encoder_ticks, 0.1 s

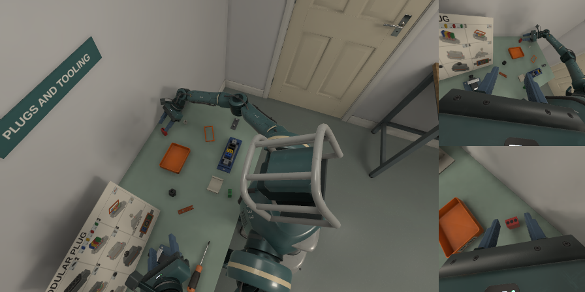R joints 78 42 -92 40 -43 57 -76, 665 -328 71, 41 58 -71, 82 -57 1, 52. L joints 44 80 11 129 -59 81 27, 323 238 417, 51 -64 -58, -59 -75 31, 55. Torso joints 383. Base. Camera 162 270 1096, 15 -48 -86, -95 -32 2
2937,2522,996,2504,1560,2697,1185,52,2551,2953,2176,3521,1377,2975,2360,55,383,0,0,2048

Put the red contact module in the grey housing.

2933,2519,997,2501,1560,2695,1183,52,2551,2953,2176,3521,1377,2975,2360,55,383,0,0,2048
